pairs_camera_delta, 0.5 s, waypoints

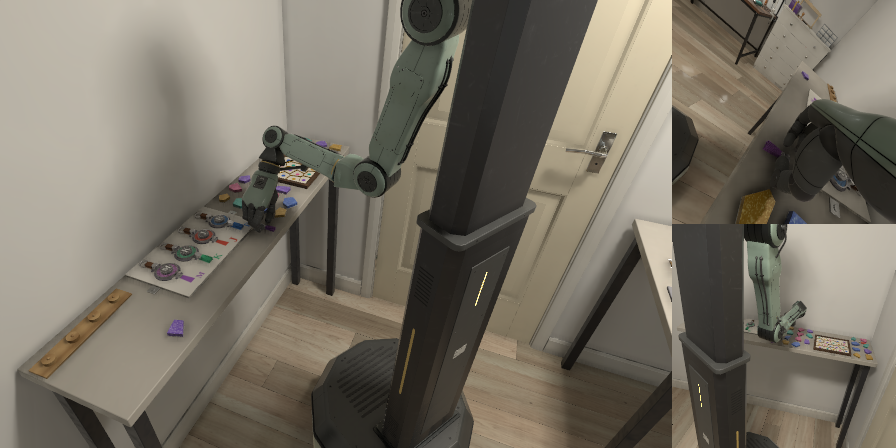R -219 7 1272, -8 81 57, -37 51 -78, 10, tips 22 36 129, 24 77 130, 8 53 89, -13 48 80. Base. Camera 787, 3 -80 -60

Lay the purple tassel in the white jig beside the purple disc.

position x=+0 y=+6 z=+5 rotation rx=+0.0 ry=-0.1 rz=+0.2 grip=-5 thumb thumb_x=+0 thumb_y=+5 thumb_z=+0 index index_x=+0 index_y=-5 index_z=+0 middle middle_x=-1 middle_y=+0 middle_z=+0 ring ring_x=+0 ring_y=+0 ring_z=+0
